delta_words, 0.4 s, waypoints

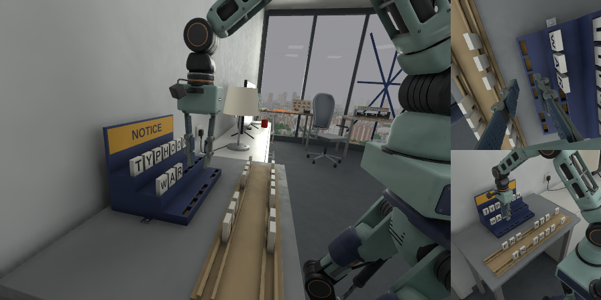R -58 171 496, 0 100 -1, -97 0 23, 30. Base. Camera 312, 2 28 96, 100 -6 0

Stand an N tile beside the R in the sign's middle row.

R right 90 down 56 near 72 tipaway 0 B500500500
